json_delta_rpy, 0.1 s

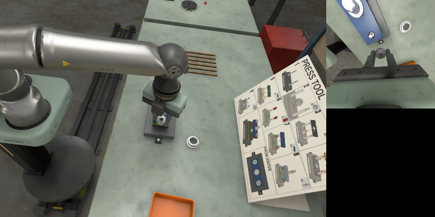R 570 -91 135, 0 0 -100, 92 -39 0, 31. Base. Camera 558 -448 649, 2 61 -79, 99 9 9

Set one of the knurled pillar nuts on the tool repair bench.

{"arm": {"position": {"x": -0.1, "y": -8.5, "z": -7.6}, "rotation": {"roll": 0.0, "pitch": 0.0, "yaw": -12.1}, "grip": 0.00}}
